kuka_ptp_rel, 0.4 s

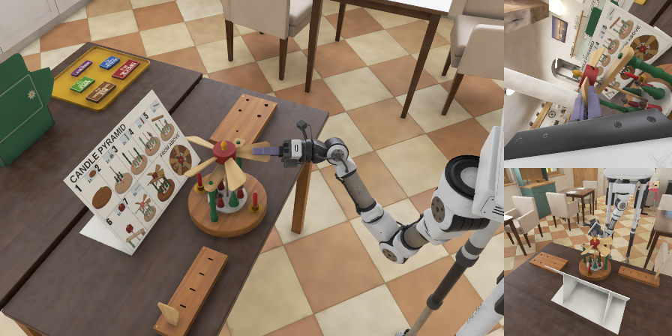R joints 60 15 -40 130 -123 58 30, 773 -47 240, 91 43 0, 25 -52 -82, 3. Torso joints 603. Base. Camera 418 778 1146, 28 -62 -73, -91 -41 0

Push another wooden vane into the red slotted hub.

PTP_REL {A1 -3.45, A2 -4.27, A3 -1.36, A4 4.99, A5 -16.34, A6 -1.96, A7 7.93}
GRIP(0.2)
